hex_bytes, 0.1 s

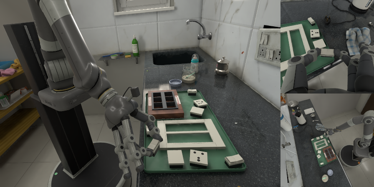R 1 357 356, 64 64 -43, -50 -8 -86, 40, tips 0 -33 176, 30 105 172, 0 30 178, -30 106 171. Base. Camera 444, -4 46 88, 100 9 0

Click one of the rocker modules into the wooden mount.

8058027FE800800800D5B8008008008008008008008008008008177F7800800800
